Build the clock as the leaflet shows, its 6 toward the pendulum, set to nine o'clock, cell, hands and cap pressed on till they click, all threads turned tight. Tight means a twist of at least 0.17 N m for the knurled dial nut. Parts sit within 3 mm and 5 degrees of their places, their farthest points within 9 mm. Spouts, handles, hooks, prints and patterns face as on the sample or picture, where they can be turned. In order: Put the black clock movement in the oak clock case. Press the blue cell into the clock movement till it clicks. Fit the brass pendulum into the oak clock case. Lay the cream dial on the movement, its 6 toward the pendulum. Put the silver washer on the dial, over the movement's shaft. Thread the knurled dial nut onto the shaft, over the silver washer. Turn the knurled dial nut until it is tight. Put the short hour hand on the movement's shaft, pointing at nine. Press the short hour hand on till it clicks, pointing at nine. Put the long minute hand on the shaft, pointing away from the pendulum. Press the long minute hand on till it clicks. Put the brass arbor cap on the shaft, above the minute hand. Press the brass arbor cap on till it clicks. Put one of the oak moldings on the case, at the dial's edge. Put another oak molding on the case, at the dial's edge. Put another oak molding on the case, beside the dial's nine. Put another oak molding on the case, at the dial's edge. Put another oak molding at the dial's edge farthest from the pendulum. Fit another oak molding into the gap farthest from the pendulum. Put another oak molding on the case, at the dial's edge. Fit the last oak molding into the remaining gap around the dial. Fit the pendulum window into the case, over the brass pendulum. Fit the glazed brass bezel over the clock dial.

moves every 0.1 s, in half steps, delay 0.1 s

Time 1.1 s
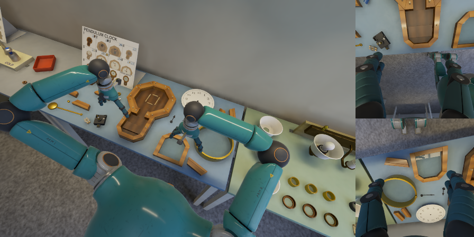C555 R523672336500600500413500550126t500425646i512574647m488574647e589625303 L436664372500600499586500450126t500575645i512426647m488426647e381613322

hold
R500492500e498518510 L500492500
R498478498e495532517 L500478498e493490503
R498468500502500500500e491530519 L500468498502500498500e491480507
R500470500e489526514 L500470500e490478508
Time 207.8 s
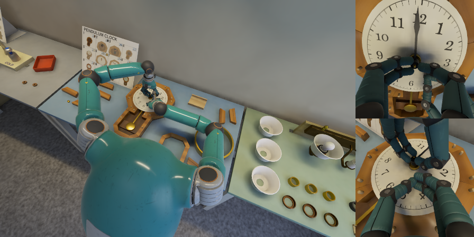C555 R476710425473564572594499535000t500496645i512506646m488503645e560680356 L470711437500600500592500460006t500514630i512490631m488492631e402651406

Rt500502499
hold
Rm500499500
hold
hold
L502496502
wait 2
Rt500501499 L500498502
hold
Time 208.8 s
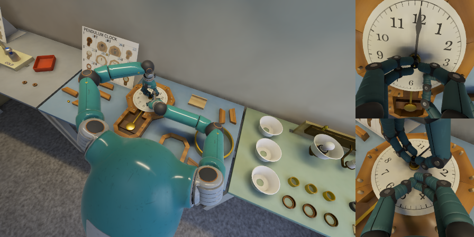C555 R476710425473564572594499535000t500496645i512506646m488503645e560680356 L470710437500600500592500460006t500514630i512490631m488491631e402650406

hold
L500494500500502500500
L500490500
L500492502500502500500
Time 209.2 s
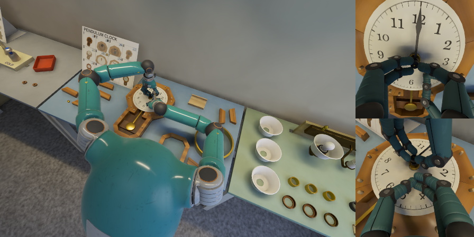C555 R476710425473564572594499535000t500495645i512506646m488503645e560680356 L470709437500600500591500460006t500514630i512490631m488491631e402650406

Lt500498499i500506496m500504497
hold
hold
Lt500497499
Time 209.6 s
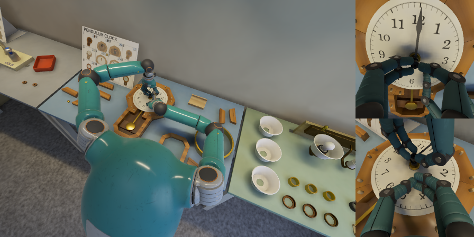C555 R476710425473564572594499535000t500495645i512506646m488503645e560680356 L470709437500600500591500459007t500515630i512490631m488491631e402650406

hold
L500502502
hold
hold
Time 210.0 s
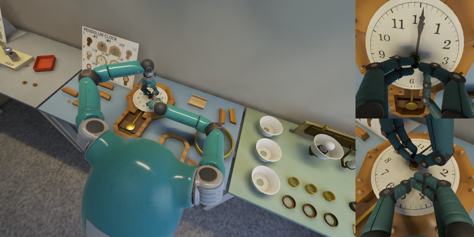C555 R476710425473564572594499535000t500495645i512506646m488503645e560680356 L470709437500600500591500459007t500515630i512491630m488492631e402650406

Rm500500501 L500504502500498500500
L500508502500496500500
L502510502500494500500
L502508502
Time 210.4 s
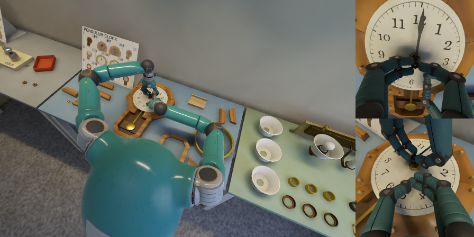C555 R476710425473564572594499535000t500495645i512506646m488503645e560680356 L470710437500600500592500461007t500515630i512491630m488492631e402650406

L500506502500498500500
Lt500495498i500505497m500504498
Lt500496498m500503498
hold
